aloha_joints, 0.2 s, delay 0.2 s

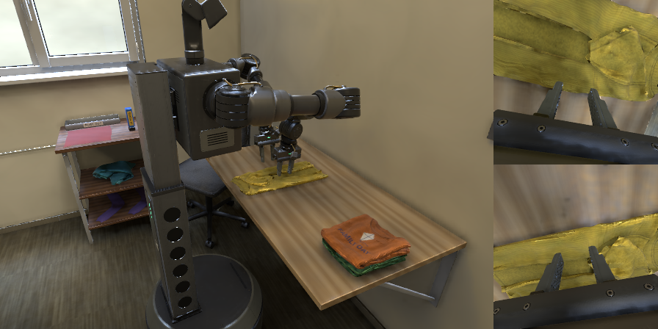R joints 87 11 -110 114 -65 -12 105, 396 -51 75, -1 12 -99, -100 7 2, 42. L joints 91 20 -118 119 -53 -11 -90, 398 95 75, -3 -20 -98, -100 7 2, 42. Torso joints 721. Base. Camera -289 -1044 723, 40 80 -45, 89 -46 -1
[1.582, 0.343, -2.058, 2.071, -0.923, -0.200, -1.578, 0.38, 1.513, 0.185, -1.925, 1.990, -1.136, -0.207, 1.830, 0.38, 0.721, 0.000, 0.000, 0.000]

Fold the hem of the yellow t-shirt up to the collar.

[1.605, 0.283, -2.059, 1.709, -0.906, 0.064, -1.799, 0.38, 1.540, 0.167, -1.924, 1.642, -1.132, 0.001, 1.531, 0.38, 0.720, 0.000, 0.000, 0.000]
